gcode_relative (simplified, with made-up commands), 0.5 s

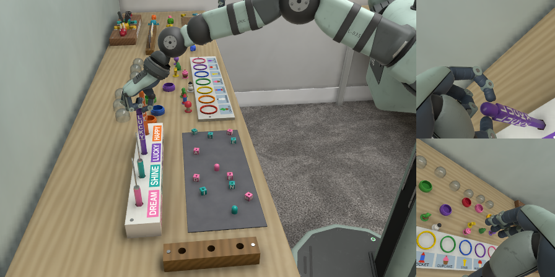R 546 -266 330, 0 0 -100, 97 -26 0, 81, tips 13 -10 103, 18 89 104, 3 90 105, -11 90 102. L 710 206 167, 0 0 -100, -87 -50 0, 3, tips 6 -28 90, 24 -49 92, 5 -37 60, -9 -35 53. Base. Camera 361 940 600, 19 -82 -54, -98 -22 -1

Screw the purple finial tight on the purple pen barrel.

T2 G91 G1 X0.0 Y0.0 Z0.0 A0.0 B0.0 C0.0 S9.0
T2 M100 (thumb) 12.4 2.0 -1.0
T2 M100 (index) -10.2 -3.2 -0.8
